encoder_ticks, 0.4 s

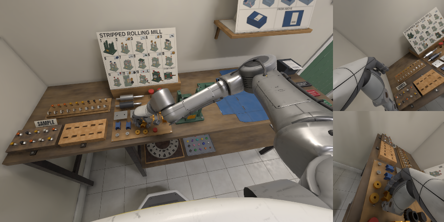R joints 73 39 -99 116 36 -37 50, 511 53 21, 0 0 -100, 38 93 0, 29, tips 15 28 134, 25 73 135, 6 74 136, -11 72 131. L joints -2 90 48 123 95 -97 32, 435 517 445, 0 0 -100, -100 0 0, 104, tips 9 10 133, 25 -112 135, 6 -113 135, -11 -113 131. Torso joints 719. Base. Head -9 51. Camera 129 -9 603, 61 -10 -78, -16 -99 0
2880,2488,918,3372,2462,1624,2612,29,15,28,134,25,73,135,6,74,136,-11,72,131,2022,3067,2592,3442,3125,943,2413,104,9,10,133,25,-112,135,6,-113,135,-11,-113,131,719,0,0,2048,1945,2632

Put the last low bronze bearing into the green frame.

2875,2485,918,3366,2458,1625,2612,15,15,35,133,24,69,135,6,70,135,-11,71,131,2021,3067,2592,3442,3125,943,2412,104,9,10,133,25,-112,135,6,-113,135,-11,-113,131,719,0,0,2048,1945,2632
